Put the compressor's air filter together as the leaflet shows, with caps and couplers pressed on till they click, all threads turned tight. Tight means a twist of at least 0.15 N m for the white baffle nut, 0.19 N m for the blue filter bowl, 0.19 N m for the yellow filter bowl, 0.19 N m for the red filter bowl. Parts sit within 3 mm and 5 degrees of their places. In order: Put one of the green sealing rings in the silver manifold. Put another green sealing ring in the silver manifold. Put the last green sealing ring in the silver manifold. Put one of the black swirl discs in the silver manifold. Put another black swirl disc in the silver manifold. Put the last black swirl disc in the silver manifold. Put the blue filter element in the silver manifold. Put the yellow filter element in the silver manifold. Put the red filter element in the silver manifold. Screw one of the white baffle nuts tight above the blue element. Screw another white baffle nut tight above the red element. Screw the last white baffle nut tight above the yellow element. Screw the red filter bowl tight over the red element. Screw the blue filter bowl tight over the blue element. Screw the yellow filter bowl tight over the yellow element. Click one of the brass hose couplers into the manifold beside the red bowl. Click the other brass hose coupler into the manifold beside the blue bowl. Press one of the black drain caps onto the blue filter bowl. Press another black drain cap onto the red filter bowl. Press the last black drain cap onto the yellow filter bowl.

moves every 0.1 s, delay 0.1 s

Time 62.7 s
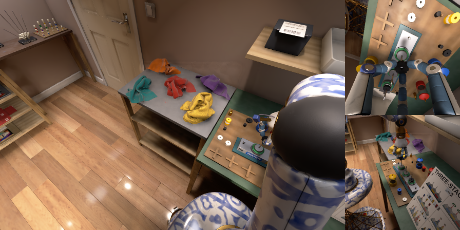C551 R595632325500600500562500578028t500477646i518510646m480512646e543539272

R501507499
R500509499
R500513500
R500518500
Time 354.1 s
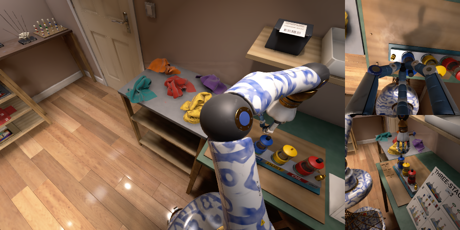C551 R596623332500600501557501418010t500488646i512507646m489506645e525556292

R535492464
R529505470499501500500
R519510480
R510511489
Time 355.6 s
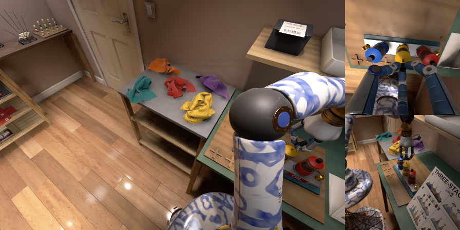C551 R614622313500600500556500417010t500488646i512507646m489506645e536551290

R501511499
R500509500
R500507500
R500506500
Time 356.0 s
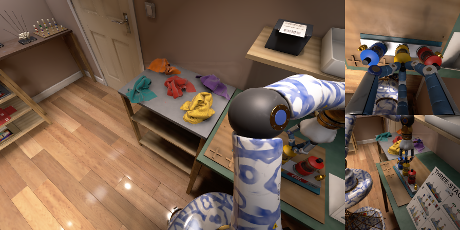C551 R614626313500600498556499417010t500488646i512507646m489506645e537552291

R500506500
R500506500
R500504500
hold
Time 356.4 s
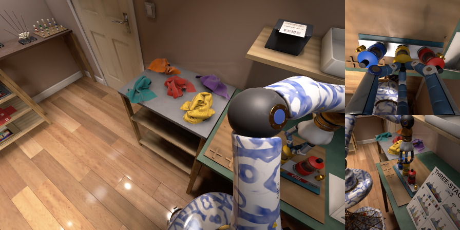C551 R614629313500600498556499417010t500488646i512507646m489506645e537553292

hold
Rt500506497i492496496m508496496
Rt500502499i497499499m503499499
Rt500499500i501500500m499500500
Rt500499500i501500500m499500500
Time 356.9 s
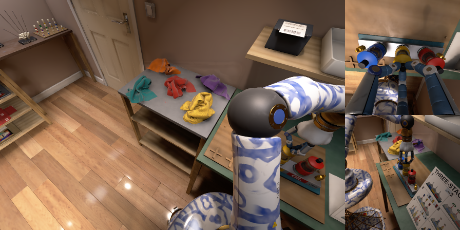C551 R614629313500600498556499417010t500488646i512508646m489506646e537553292

Rt500498500i502501500m499501500
Rt500498500m498501500
Rt500497500i502501500
hold
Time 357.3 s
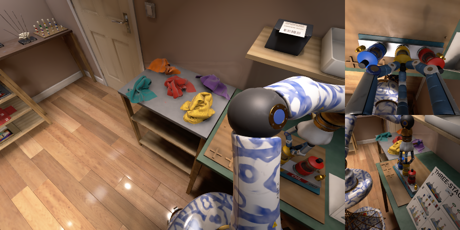C551 R614629313500600498556499417015t500485646i514509646m487507646e537553292

Rt500497500m498501500
Rm498502500
R500499500i501500500
R501493500501500500500t500499501m498501501
R501488500502500500500e499498497
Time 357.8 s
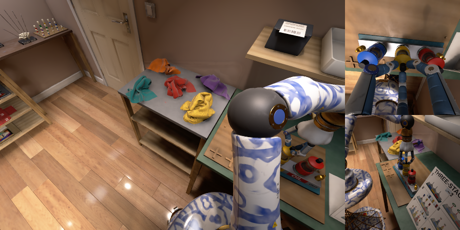C551 R614628313500600498556499417021t500481646i516509646m484509646e537553292

R500490500
R500495500
R500498500
hold
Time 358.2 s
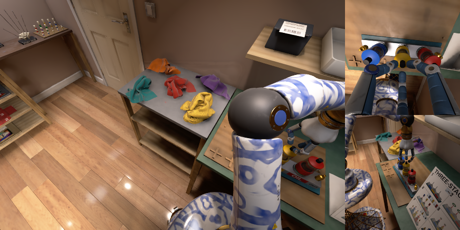C551 R614625313500600500556500417022t500481647i516509646m483510647e536552291

R500499500t500504500i498499501m503499500
Rt500506500i496498501m505497500
Rt500506500i496498500
Rt500506500i495497500m505497500
Rt500506500i495497500m505497500
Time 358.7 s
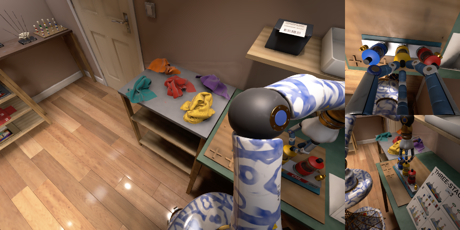C551 R614625313500600500556500417014t500486647i514508647m487508647e537552291

Rt500506500i495497500m505497500
Rt500506499i494497499m505497499
Ri494497499m505497499
R500501500i497498498m503498498
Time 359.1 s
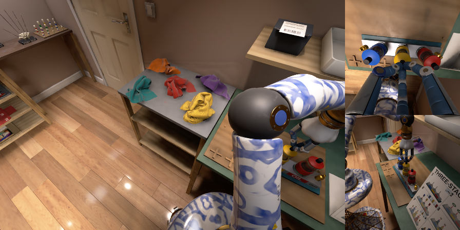C551 R614625313500600500556500417001t500493647i508505647m492505647e537552291

R500503500t500505498i495497497m505497497
R500505500i495497497m506497497
R500507500
R500510500t500506497i493496496m507496497
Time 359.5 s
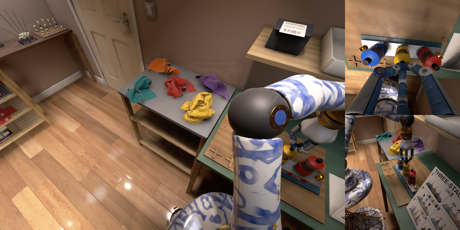C551 R614625313500600500556500417000t500494647i507504647m493504646e537552291

R500512500t500507496i491494494m509495495
R500514500t500508496i490494494m509494495
R500514500t500509495i488494493m510494495
Rt500510495i487493492m511493494
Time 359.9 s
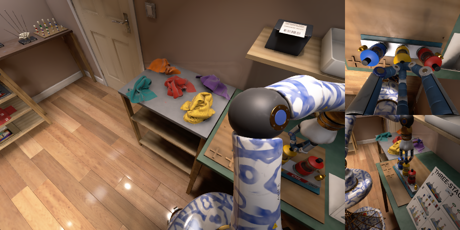C551 R614626314500600501556500417000t500494647i508504647m494504645e537552292

R500509501t500511495i486492492m512493494
R500503500
R500500500
R500498500
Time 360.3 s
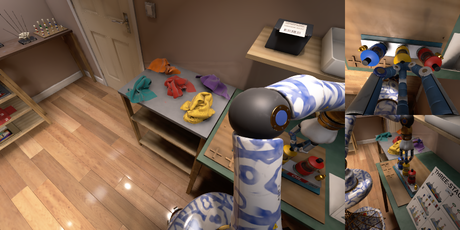C551 R614626313500600500556500417000t500494647i507504647m494504646e537552291

R500498500t500505496i492495494m507496495
Rt500495499i502501498m497501499
R500499500t500488500i509505500m491505501
Rt500489500m490505501
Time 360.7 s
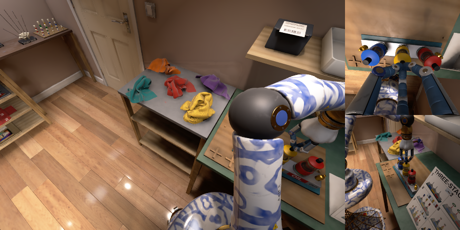C551 R614625313500600500556500417001t500492646i508505646m493504645e537552291

Ri507504501
Rt500497500
hold
R500501500
R500505500
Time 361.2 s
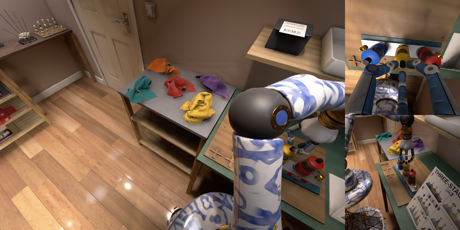C551 R614625313500600500556500417020t500482646i515509647m484509647e537552291

R500510499
R500509499
R500505500
hold
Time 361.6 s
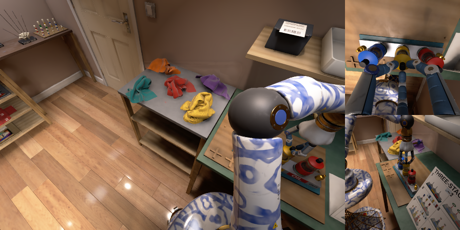C551 R614628313500600500556500417021t500482646i516509647m484509647e537553292

R500501500
Rt500503500i498499500m503499500
Rt500505500i496497500m504498500
Rm504498500
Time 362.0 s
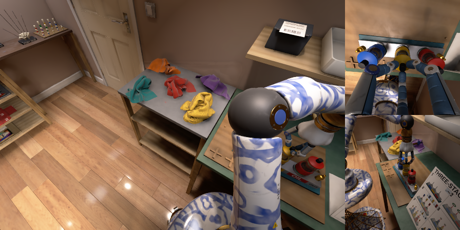C551 R614629313500600500556500417019t500483646i515509647m485509647e537553292

Rt500501499i499499499m502499499
Rt500504498i494497497m506497497
Rt500505497i493496496m507496496
Rt500504498i494497497m506496497
R500498500t500505498i493496497m506496497
R500497500i492496496m508495496
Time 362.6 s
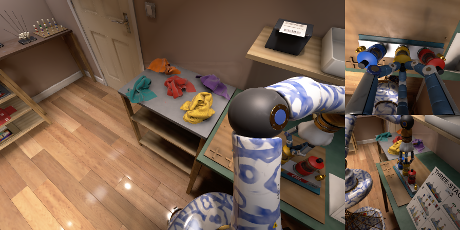C551 R614629313500600500556500417011t500487645i512507646m488507646e537553292

Rt500506498i492495496
Rt500507497i491495495m509495495
Rt500508496i490494494m511494494
R500498500t500508496i489493494
Rt500506497i491495495m509495495
Rt500502499i497498498m503498498
Rt500499500i501500500m499500500
Rt500498500i501501500m499501500
Rt500498500i502501500m498501500
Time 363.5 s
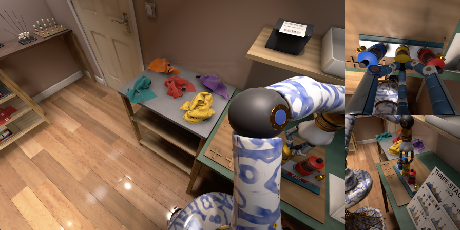C551 R614628313500600500556500417013t500486646i513507646m487507646e537553292

Rt500498500i502501500m498501500
Rt500497500i503502500m498501500
Rt500497500m498501500
Rm498501500
Rt500498500
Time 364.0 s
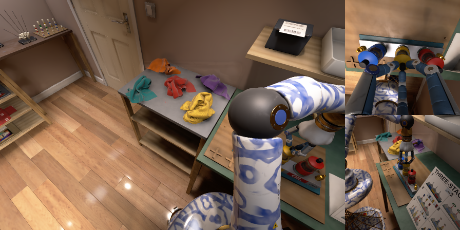C551 R614628313500600500556500417020t500482646i516509646m485509646e537553292

Rm499501500
Ri501500500
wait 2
R499494498
R496485493t500496500i503502500m497502500
R488472482t500491500i508505500m492505500e486488483
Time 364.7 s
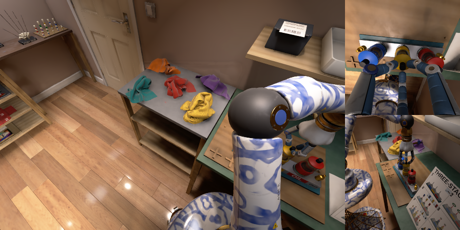C551 R614627313500600500556500417023t500481646i517509646m483510646e536552291

R482464473t500486500i512507500m487507500e479485476
R484471476t500483500i515509500m485509500
R490483484t500485500i514508500m486508500
R496493492
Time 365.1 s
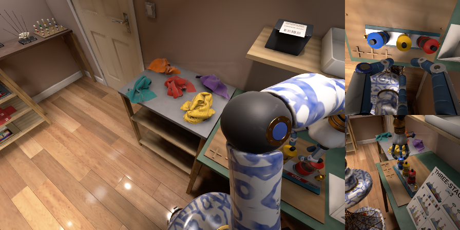C551 R608615304500600501556501417049t500467646i528516646m472516646e530547283

R498498497
hold
hold
hold
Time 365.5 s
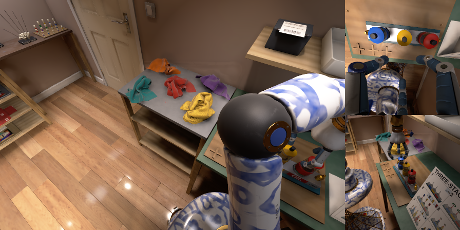C551 R606613302500600500556500417069t500457646i537521646m463521646e528546281

hold
hold
hold
hold
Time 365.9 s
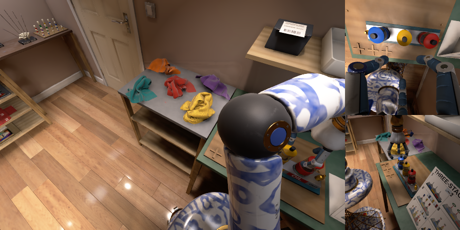C551 R606613302500600500556500417069t500457646i537521646m463521646e528546281

hold
hold
hold
hold
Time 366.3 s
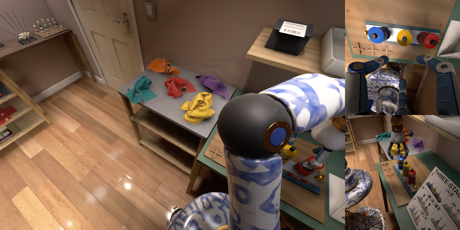C551 R606613302500600500556500417069t500457646i537521646m463521646e528546281

done
